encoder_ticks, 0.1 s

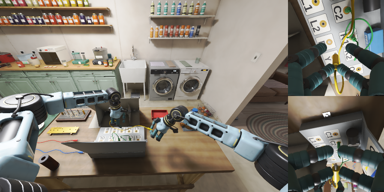R joints 76 18 -90 81 -82 57 51, 478 84 156, -7 53 -84, -99 -11 1, 5, tips 19 -11 109, 19 10 109, -19 11 109, -19 -11 109. L joints 97 60 -111 96 -84 76 -143, 480 307 153, -5 -4 -100, -100 -5 5, 28, tips 19 22 131, 19 -22 131, -19 -9 128, -19 9 128. Torso joints 817. Base. Camera 138 28 673, 77 25 -59, 30 -95 0
2917,2252,1023,2973,1116,2700,2629,5,19,-11,109,19,10,109,-19,11,109,-19,-11,109,3148,2731,788,3137,1088,2908,419,28,19,22,131,19,-22,131,-19,-9,128,-19,9,128,817,0,0,2048

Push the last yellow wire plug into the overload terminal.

2885,2202,1083,2873,1196,2719,2474,5,19,-11,109,19,10,109,-19,7,106,-19,-6,106,3122,2730,742,3141,967,2886,465,28,19,22,132,19,-22,132,-19,-2,124,-19,2,124,817,0,0,2048
